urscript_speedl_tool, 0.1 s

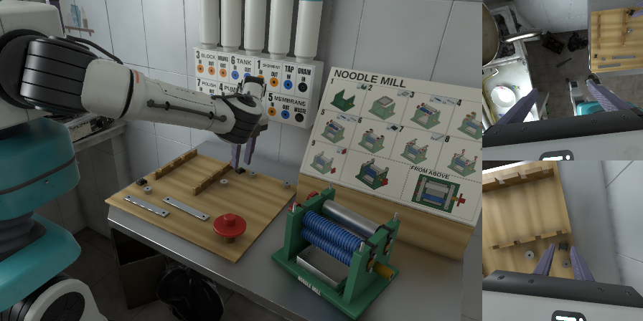R 12 527 967, -11 99 13, 80 1 60, 39. L -524 172 958, 0 100 0, 87 0 -49, 128. Base. Camera 578, 1 47 88, 100 -2 0

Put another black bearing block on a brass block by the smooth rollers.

speedl(in_tool([0.000, 0.000, 0.000, 0.00, 0.00, 0.00]), a=5) # right
rq_move(177) # right
speedl(in_tool([0.000, 0.000, 0.000, 0.00, 0.00, 0.00]), a=5) # left
rq_move(0) # left
set_base([0.000, 0.000, 0.00])
